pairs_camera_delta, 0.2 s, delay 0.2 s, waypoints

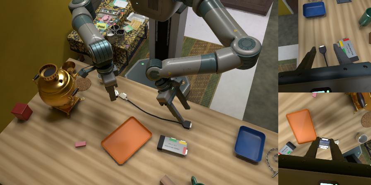R -122 7 979, 4 58 82, -38 -75 55, 39. L 201 94 994, 54 71 46, -46 70 -54, 66. Camera 988, -4 -58 -81

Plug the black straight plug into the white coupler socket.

R: position x=-32 y=+11 z=-11 rotation rx=+0.3 ry=+5.4 rz=+8.4 grip=-10 | L: position x=+10 y=+20 z=+42 rotation rx=+3.2 ry=-4.9 rz=-7.8
